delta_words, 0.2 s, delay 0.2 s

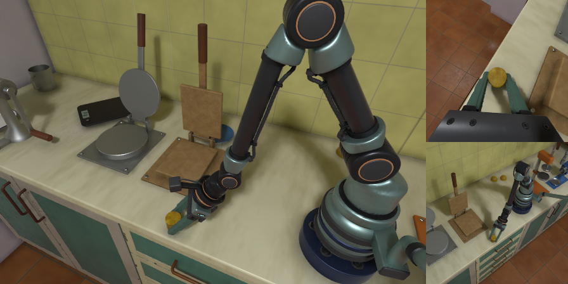R -90 556 366, -56 82 7, -2 -10 99, 37. Camera 580, 1 63 78, 100 -2 0

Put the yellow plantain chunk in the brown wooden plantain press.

R right 4 up 40 away 53 cw 7 close 2
